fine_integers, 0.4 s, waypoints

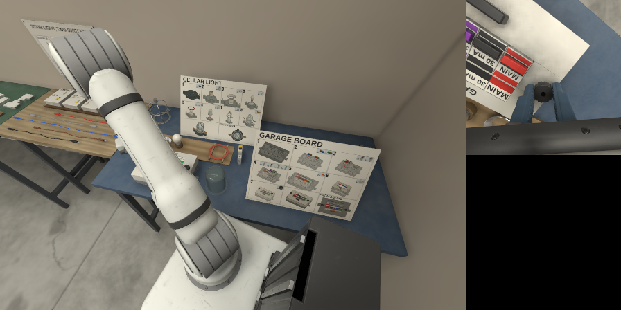R 542 -210 93, -1 0 -100, 61 79 -1, 23. Base. Head -64 51. Camera -43 82 760, 27 -56 -78, -90 -44 0
54178,-21010,9309,-10072,-29714,79,2348,0,0,0,-11173,8979

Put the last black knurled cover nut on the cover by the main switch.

54178,-21010,8909,-10179,-29796,-35,1340,87,0,1,-11158,8980
